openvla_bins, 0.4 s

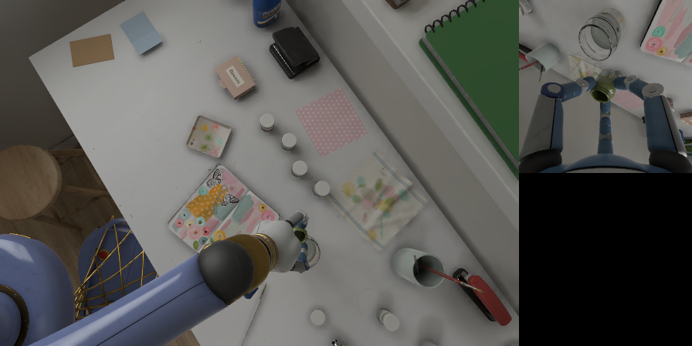R 73 125 565, 46 2 89, -46 -85 26, 32, tips 0 -25 146, 20 11 146, -21 11 145. Camera 759, 0 -12 -99

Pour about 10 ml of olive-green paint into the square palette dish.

75 70 135 134 117 128 30 128 129 128 128 128 128 128 127 128
